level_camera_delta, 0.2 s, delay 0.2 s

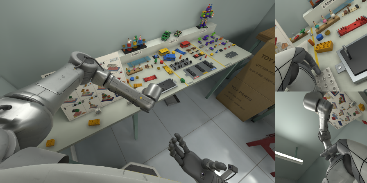R 165 367 73, -25 -95 18, -75 31 58, 104, tips 9 -10 133, 25 112 135, 7 113 135, -11 113 131. L 28 689 460, 1 100 0, 60 0 -80, 29, tips 14 -18 123, 17 -78 124, 7 -47 79, -11 -44 70. Base. Camera 701, 0 80 60, 100 0 0

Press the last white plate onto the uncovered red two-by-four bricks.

R500500500500500500500t500500500i500500500m500500500r500500500 L500477501500500500485t501493499i501507499m500500495r500500496 B500500500
